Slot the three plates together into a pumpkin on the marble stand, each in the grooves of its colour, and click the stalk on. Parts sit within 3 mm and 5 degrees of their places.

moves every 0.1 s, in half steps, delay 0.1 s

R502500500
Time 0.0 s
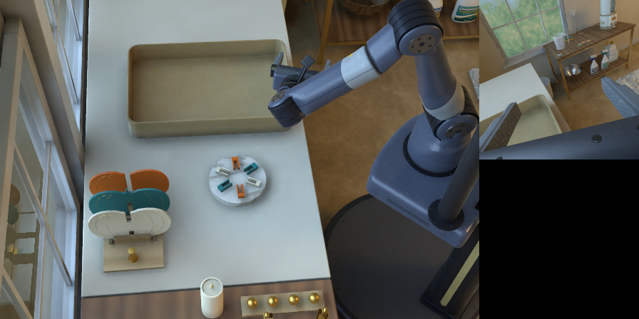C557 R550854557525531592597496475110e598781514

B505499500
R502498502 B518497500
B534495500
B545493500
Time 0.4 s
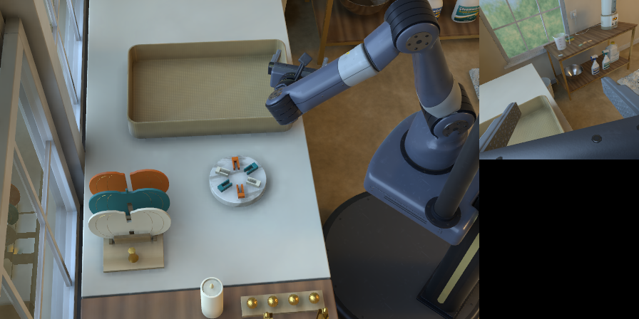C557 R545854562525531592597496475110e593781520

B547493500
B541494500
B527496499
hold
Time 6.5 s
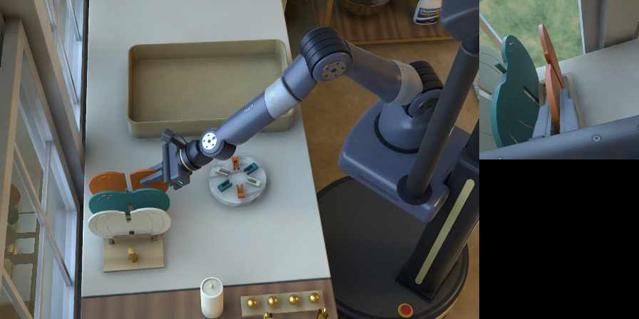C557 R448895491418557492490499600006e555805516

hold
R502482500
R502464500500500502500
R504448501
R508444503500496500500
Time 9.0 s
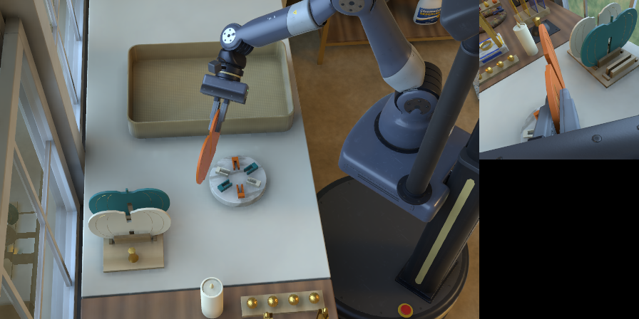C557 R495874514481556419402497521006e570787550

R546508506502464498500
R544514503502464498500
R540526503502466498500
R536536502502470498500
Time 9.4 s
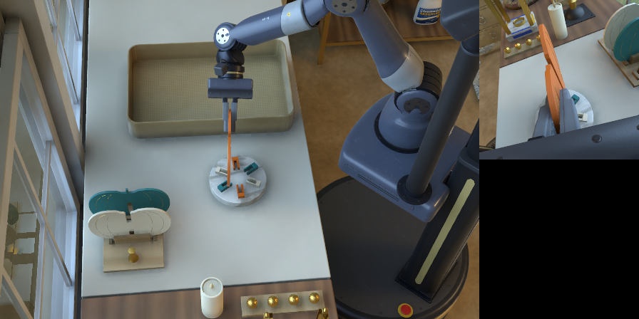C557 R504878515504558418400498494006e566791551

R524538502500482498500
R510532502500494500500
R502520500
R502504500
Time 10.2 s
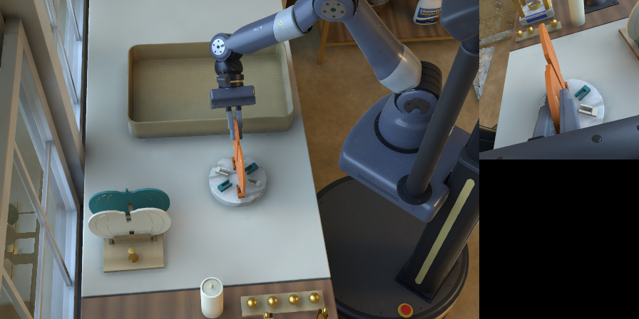C557 R507886515511558420401499486006e562794551

R502516502
R502516500
R502516500
R504514501
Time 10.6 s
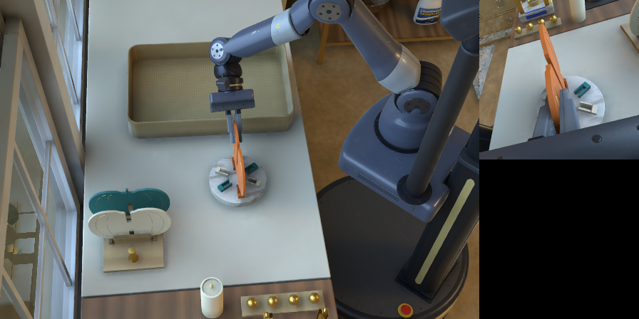C557 R507890516512558420401499485006e559797552

R504512501
R502512502
R502508502
hold
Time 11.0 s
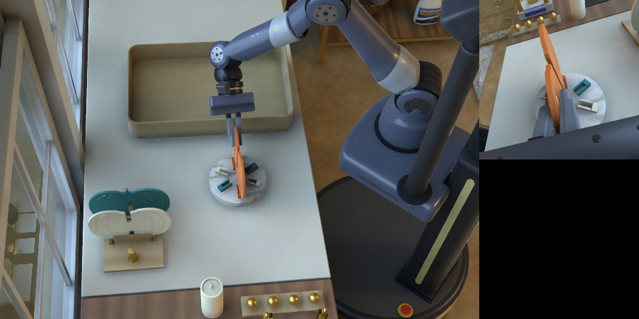C557 R507893515512558419401499485006e558798552

hold
R502498500502500500514
hold
hold
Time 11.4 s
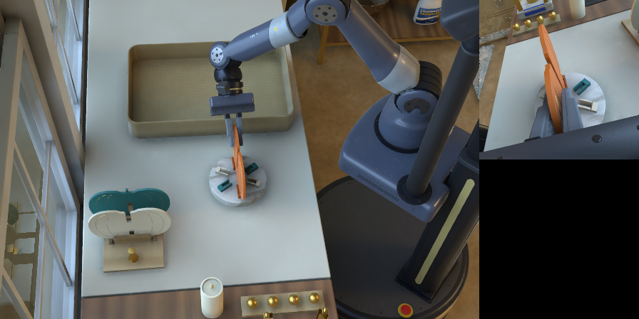C557 R507893515512558420401499485019e558798552

hold
hold
hold
hold
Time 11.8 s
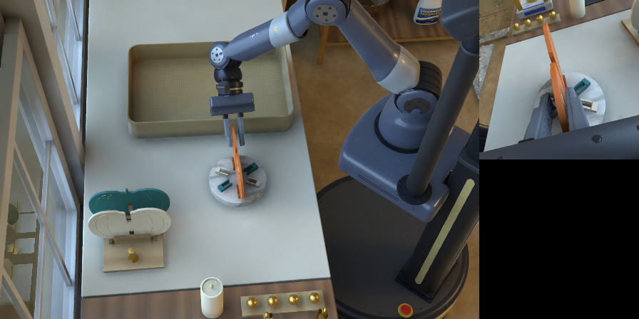C557 R507893515512559420401499485020e558798552

R504482503500500502512
R504464501
R503444496500504500500
R500428490498510498500
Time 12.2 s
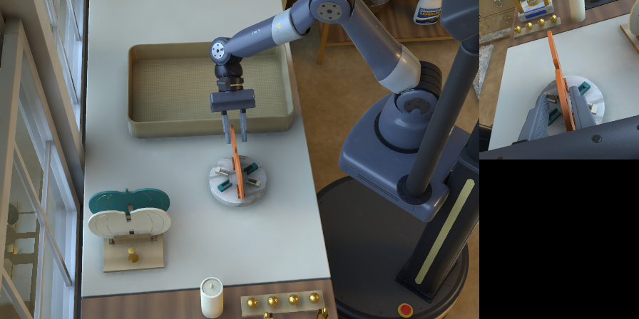C557 R507886515511559420401499486032e562794551

R490424474500524498500
R477434458500538498500
R464456449502546498500
R455478444502550498500
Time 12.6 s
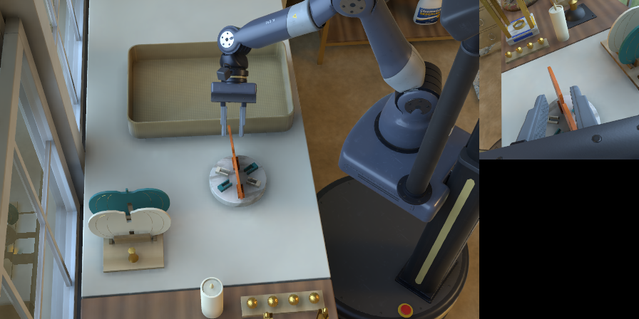C557 R502872507491559420401500512032e573785546

R451496441502552500500
R449506445502552500500
R446512446502552498500
R447516444504552499500
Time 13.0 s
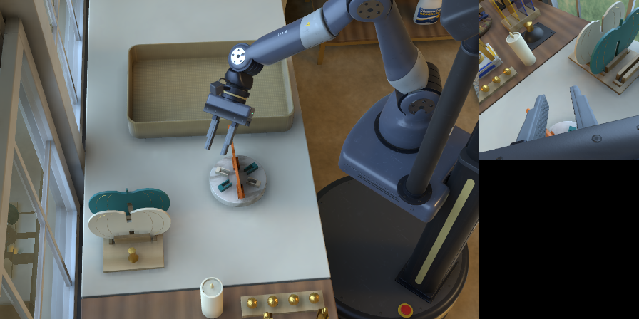C557 R490873494462560430413501549032e577782538

R447520444504554499500
R448522447502554500500
R450524449502552502500
R450526447502552502500
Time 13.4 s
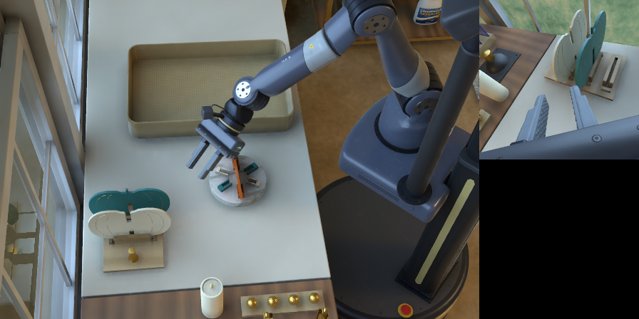C557 R479877481437561452439500579032e576784527

R454528448502552502500
R456530450501552504500
R459526454501548506500
R462520459501542508500
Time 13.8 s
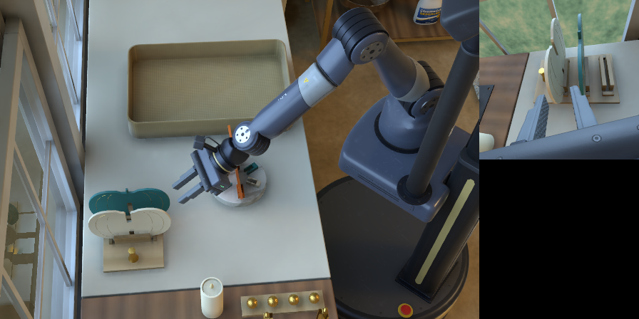C557 R469883470422559479473499596032e570792512

R475516469501532508500
R487512482499520506500
R493504491500510502500
hold
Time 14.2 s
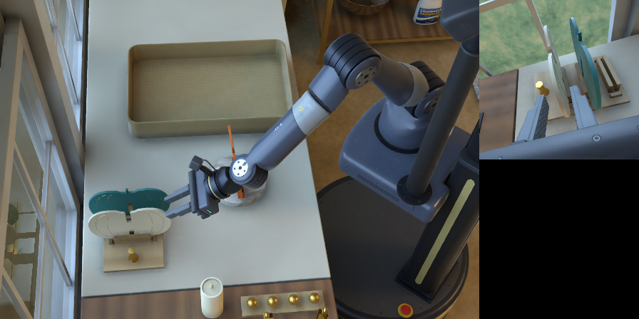C557 R465886465418557492490499600032e567798504

hold
R502500502500500502500
hold
R502500502500500500500
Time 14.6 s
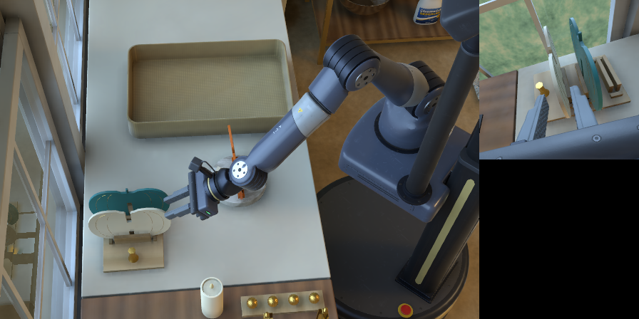C557 R465886465417556492490499600032e567798504

R502498502
hold
R500498500
R486506498
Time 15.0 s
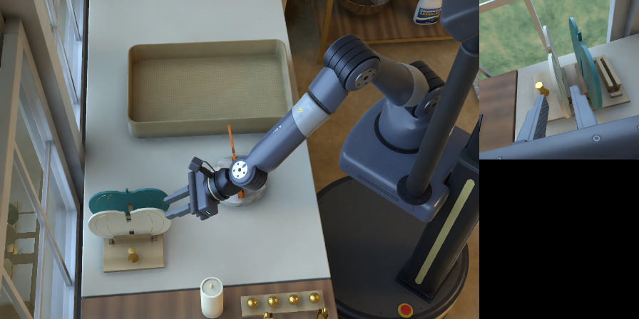C557 R465886465418556493490499600032e567798504

R468514497498500498500
R454526496
R448532495500500500488
R456530497500500500500
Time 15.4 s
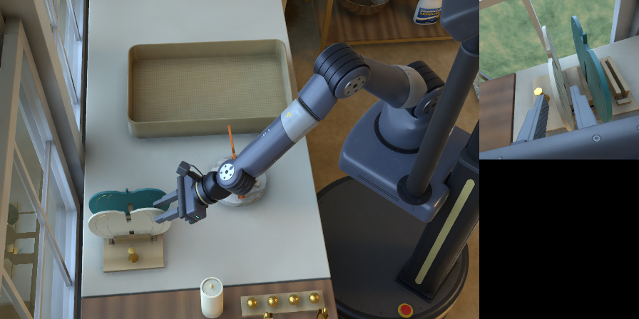C557 R456892463418557492490499600030e560806503

R465522500
R482510501
R496502499
hold
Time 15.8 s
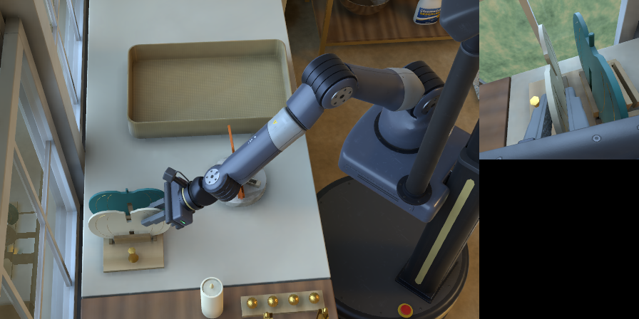C557 R451895463418557492490500600020e557810502

R502498500500500500480
hold
hold
hold
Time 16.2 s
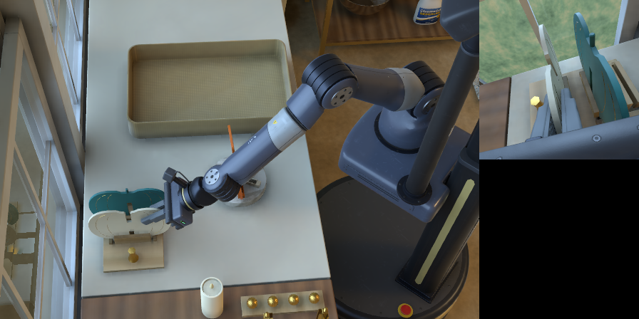C557 R451895463418557492491500600006e557810502

hold
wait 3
R502482500
R504462501
R506440501
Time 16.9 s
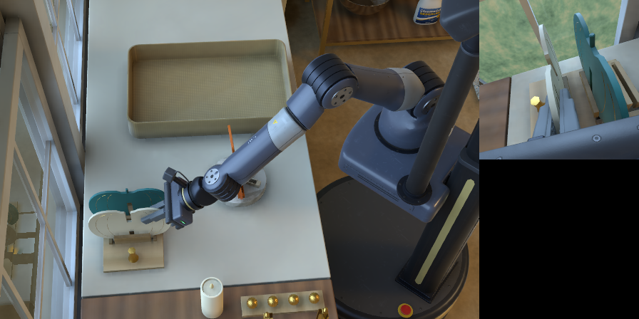C557 R451893463419558492490500600006e558808503

R512428502
R531418507498504500500
R551414511498506500500
R564414515498506500500
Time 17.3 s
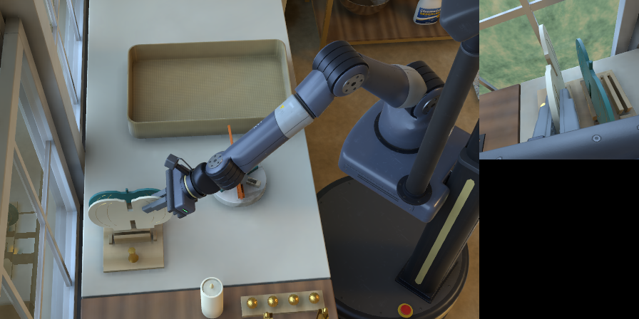C557 R456877464419558493492500600006e567797506

R570424520498506498500
R575428525498508500500
R580432530498512500500
R581440536500514498500
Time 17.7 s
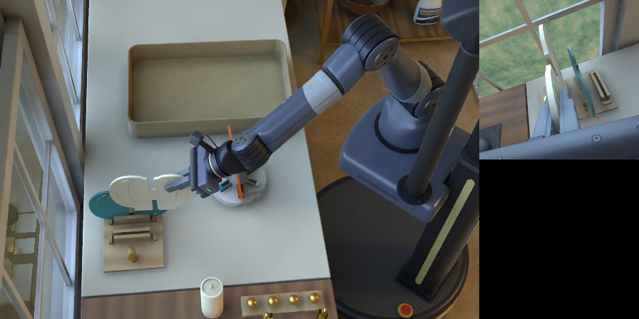C557 R471860469419558497498502600006e583784513

R584446543500516498500
R584454553500518500500
R583462559502520500500
R586470565502522500500
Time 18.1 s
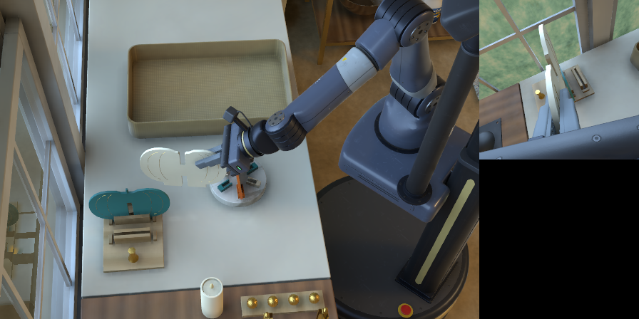C557 R489849479419559507510502599006e599776522

R586478569502522498500
R585486573504524501500
R581498573504526501500
R570518565502524500500
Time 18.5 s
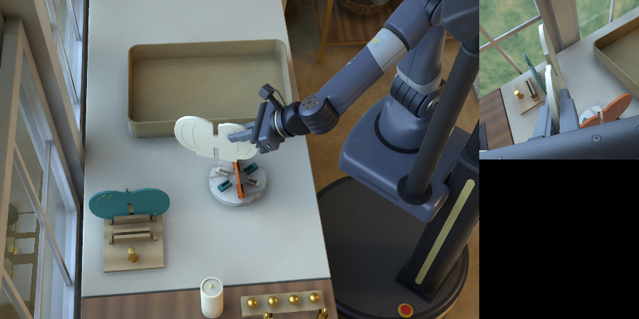C557 R507845494422558521526500596006e612772531

R556534554502518502500
R531536532502510502500
R512532512
R502520502
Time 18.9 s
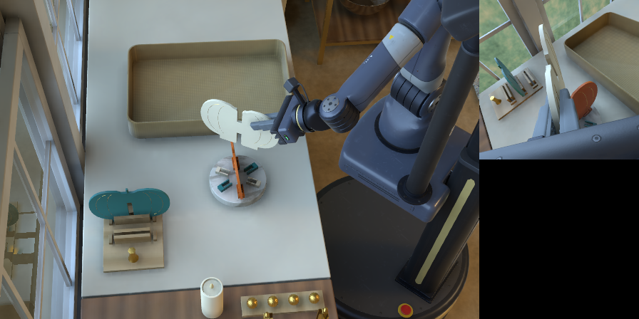C557 R517852503424557530537500593006e613771532

hold
hold
hold
R498498502
R494500501
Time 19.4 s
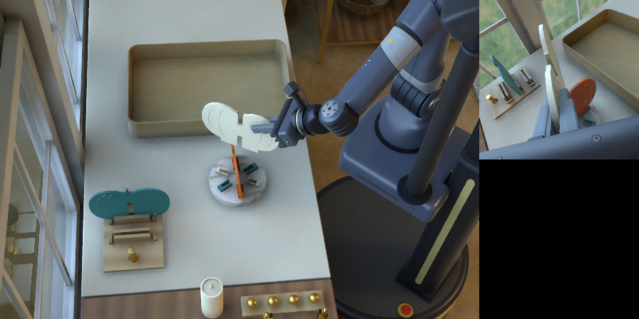C557 R517854503424558530537500593006e613772531

R492500501
R490500498
R492502499
R494506501
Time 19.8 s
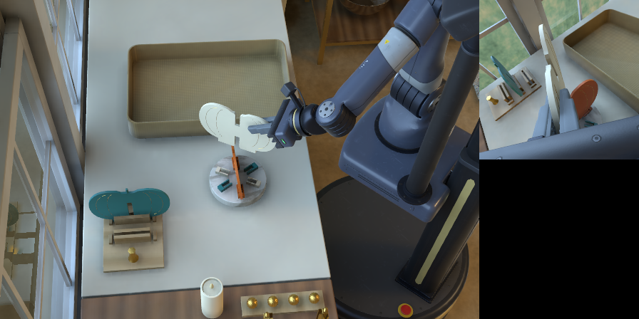C557 R515854502424558530537500593006e611772530

R496508501
R498508502
R500508502
R502508502
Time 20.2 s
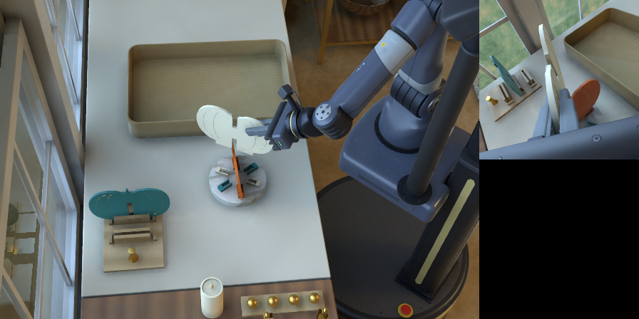C557 R514856502424558530537500593006e609772529

R502510502
R502510502
R502510502
R502508502
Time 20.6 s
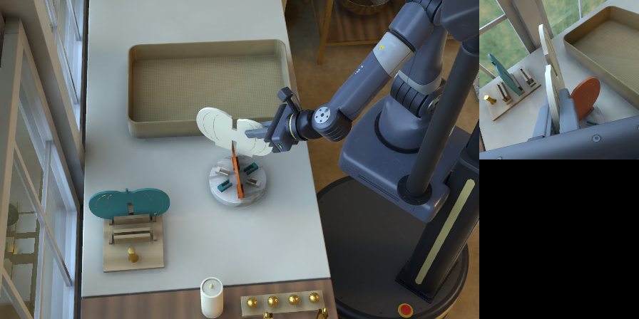C557 R514859502424558530537500593006e608773528

R504508501
R506508501
R508508503
R508508503
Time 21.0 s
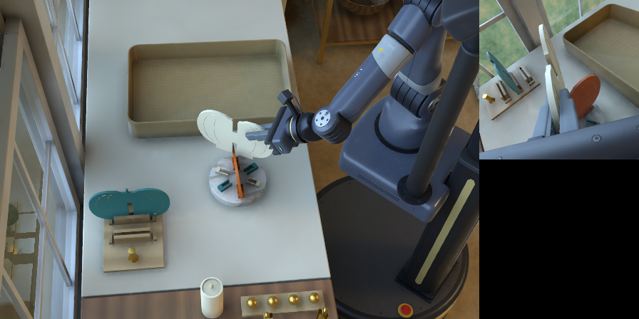C557 R514861502424557530537500593006e607773527

R510506504
R510506502
R510506502
R510506504
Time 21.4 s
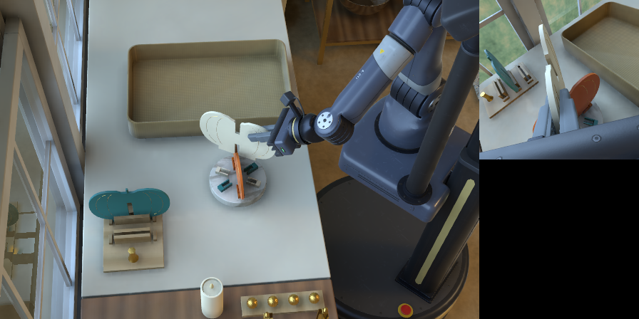C557 R516863502424557530537500593006e607773527

R508504503
hold
hold
hold
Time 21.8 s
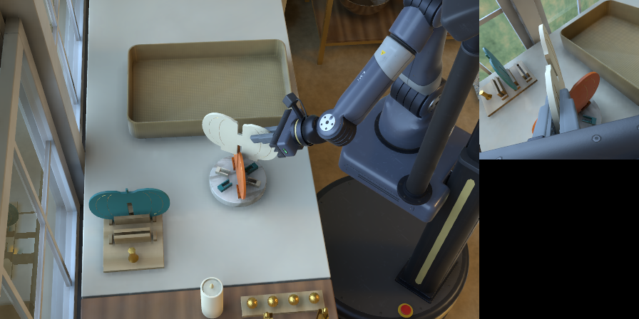C557 R517864503424558530537500593006e608773527

R502514502498500500500
R502532502
R502548502
R502558502
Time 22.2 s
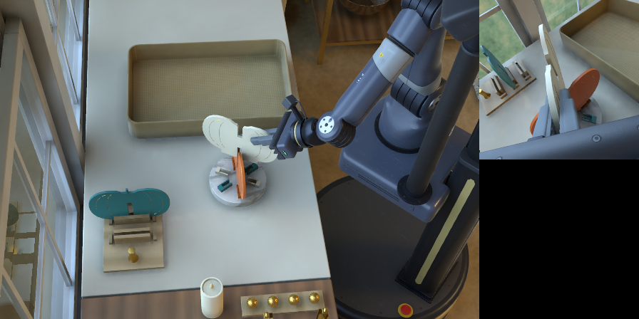C557 R517869503424558530537501593006e604774523

R502562502
R502560502
R502554502
R502546502
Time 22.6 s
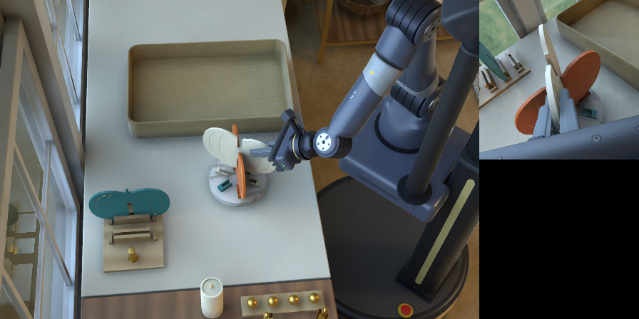C557 R517882503424558530537501593006e595778515

R504534503
R504524503
R502520502
R502518502
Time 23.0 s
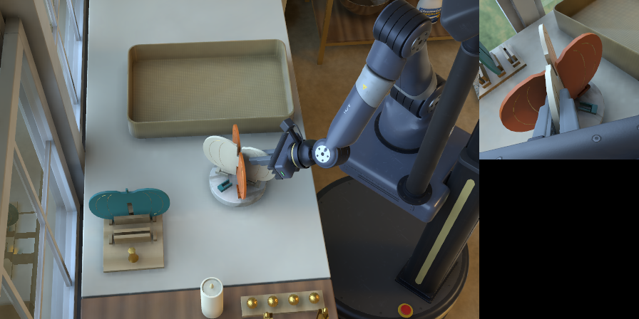C557 R517890503423557529536501593006e590781511

hold
R504502503
hold
hold
R502500500500500498514
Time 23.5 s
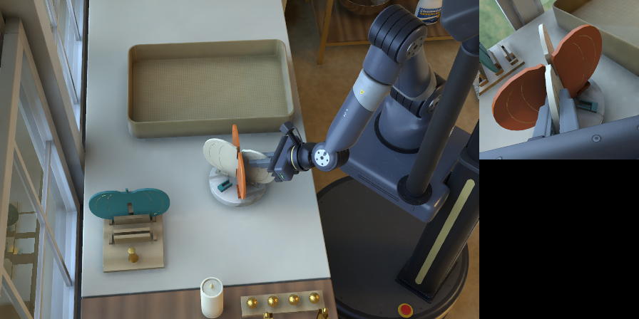C557 R517892503423557529536501593006e589782511

hold
hold
hold
hold
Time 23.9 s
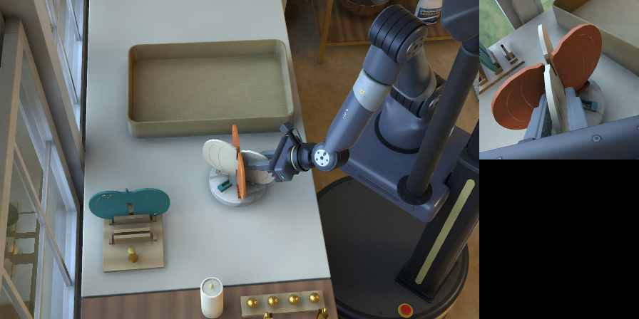C557 R517892503424558529537501593020e589782511

R502500502
hold
hold
hold
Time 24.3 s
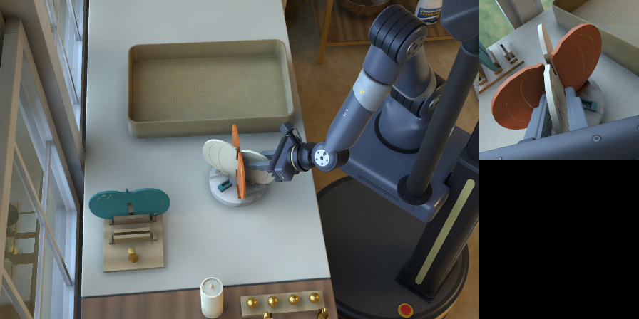C557 R517892503424558529536501593020e589782511

R502480500502500502512
R502460500501500504500
R500436500501498506500
R490422496503496507500
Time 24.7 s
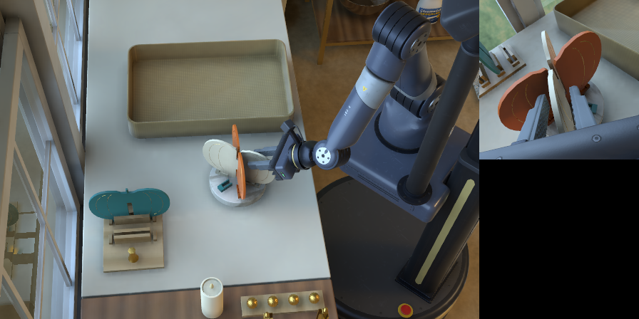C557 R517886503423556530536501593032e595779515

R464424484501490504500
R434440471500484502500
R413470461500478500500
R406500458501476496500
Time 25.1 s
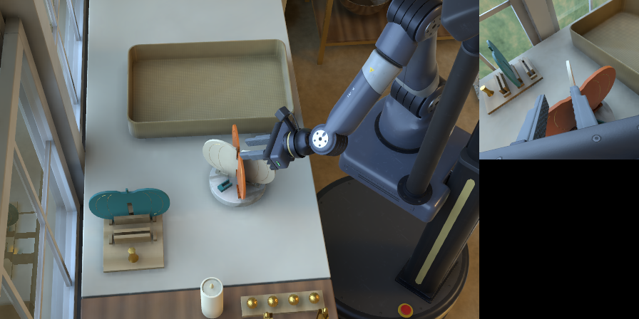C557 R507871498419554523528501596032e596777519

R402518457501476496500
R402528457499476496500
R406536458498476498500
R408538458498474498500
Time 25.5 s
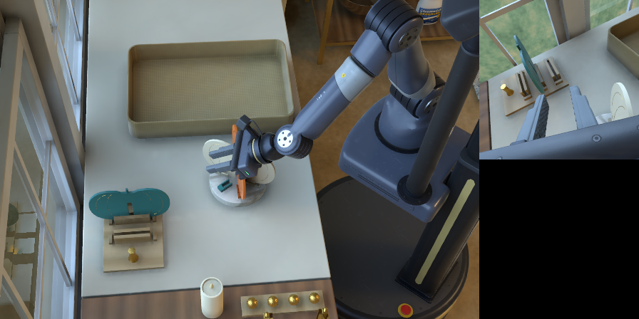C557 R485875488418557509510499599032e582784515

R411540461498476500500
R423536467498480500500
R444528474498484500500
R464518484498488502500
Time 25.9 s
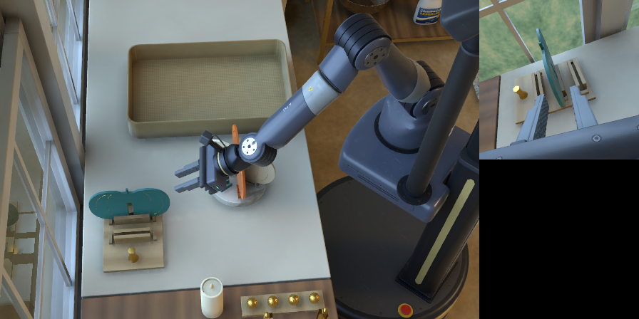C557 R467883479418557495494500600032e569793512

R483510493
R496504499500498500500
hold
hold
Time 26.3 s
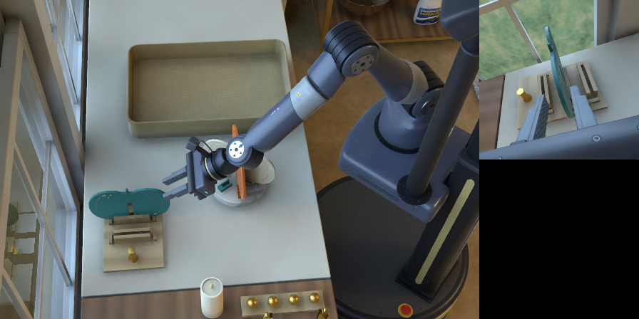C557 R463885478418557492490500599032e567795512

R487508502
R469520501
R456532499
R450534498500500500488
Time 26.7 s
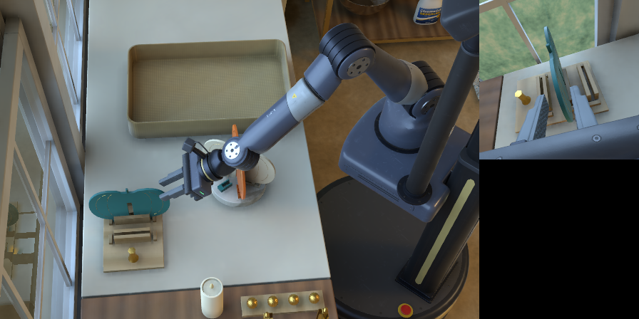C557 R459889478418557492490500600032e562800510

R454532498
R466524498
R482512499
hold
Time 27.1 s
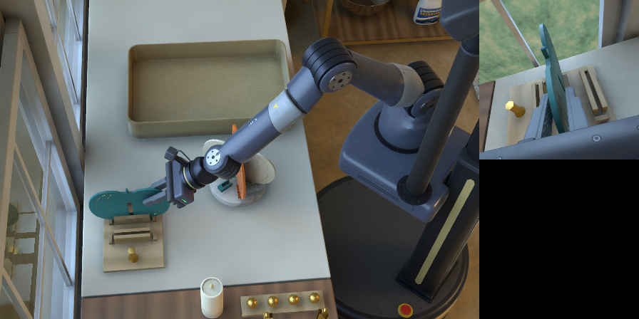C557 R450895477419557492490500600020e556807509

hold
R502496500500500500480
hold
hold
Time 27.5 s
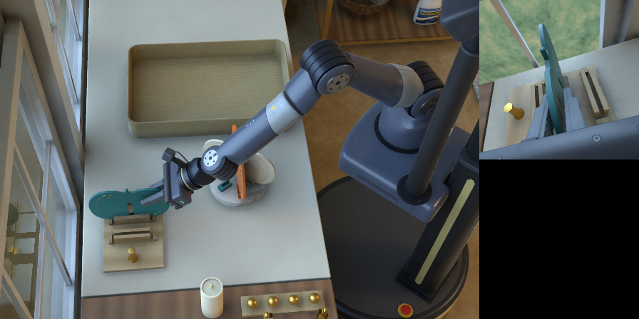C557 R449895477419558492490500600007e556807509

hold
hold
hold
R502482500
R504464501
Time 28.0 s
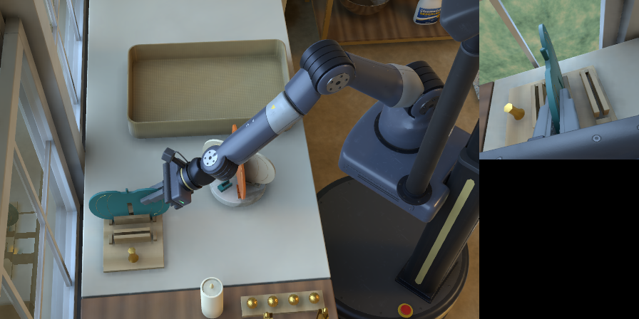C557 R449894477419558492490500600006e556806509

R506446503500500502500
R509436506500498502500
R528426515500492502500
R547422524499488504500
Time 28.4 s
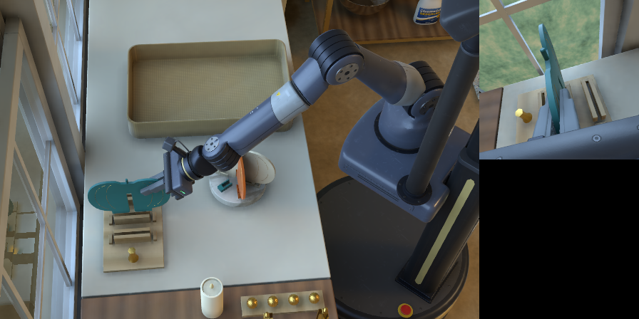C557 R452881478418557490487500599006e563798513

R561428533499484504500
R569438536499482504500
R575442539497480504500
R578446542497480504500
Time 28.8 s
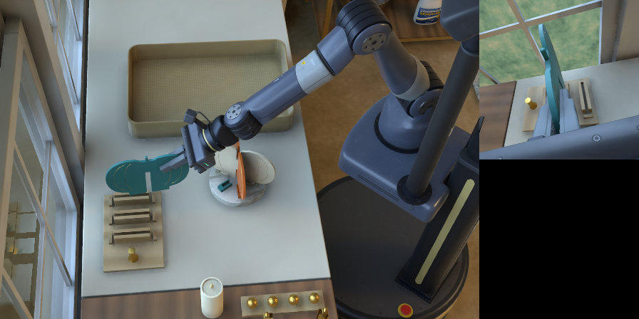C557 R466866486419554478474500597006e578784523

R580450542497478504500
R582454540499478504500
R584456543500480502500
R584458543500480500500
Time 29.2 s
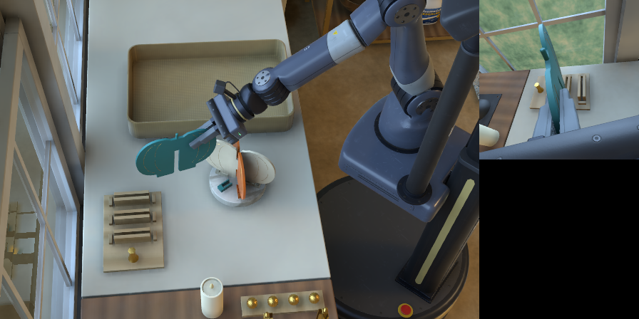C557 R484856495422552465459500591006e595775533

R586462543500480498500
R588466545501480496500
R590472546503480494500
R588482545505480495500
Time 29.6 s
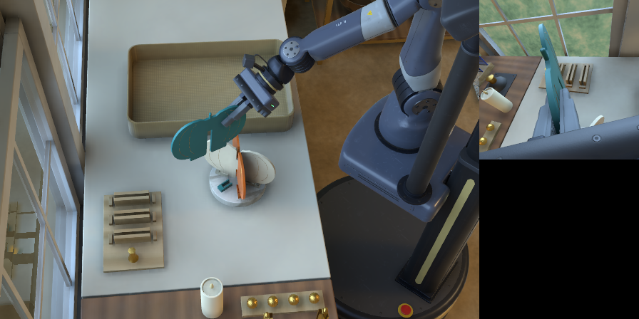C557 R503848505429554454446500584006e615771539

R576502539505484495500
R561522533503488494500
R533532518
R511530508500498498500
